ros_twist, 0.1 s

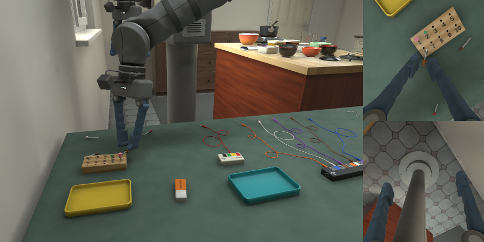R 290 178 211, 0 0 -100, 78 -62 0, 124. L 393 578 45, 15 11 -98, 55 -84 -1, 17. Camera 486 1138 336, -36 -85 -39, -92 39 1

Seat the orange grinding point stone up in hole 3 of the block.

right_twist: {linear: {x: 0.000, y: 0.000, z: 0.000}, angular: {x: 0.00, y: 0.00, z: 0.00}}
right_gripper: {position: 0.124}
left_twist: {linear: {x: -0.012, y: 0.005, z: -0.017}, angular: {x: 0.48, y: -0.72, z: 0.02}}
left_gripper: {position: 0.017}
